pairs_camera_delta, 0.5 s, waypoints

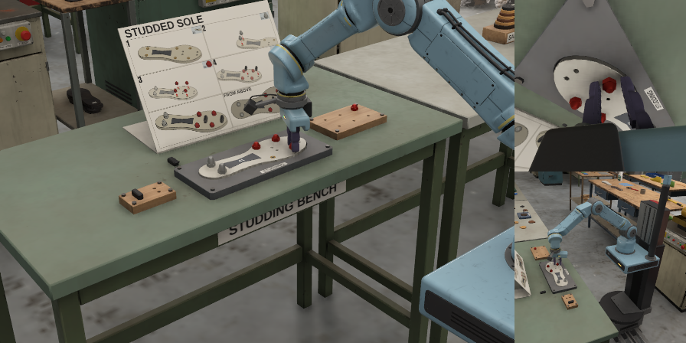R 78 -70 1657, 3 89 45, 20 44 -88, 26. Base. Camera 1608, -3 -89 -45

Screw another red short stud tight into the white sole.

position x=-9 y=+4 z=-7 rotation rx=-1.7 ry=-55.6 rz=-28.2 | base forward=+0 left=+0 turn_left=+0.0
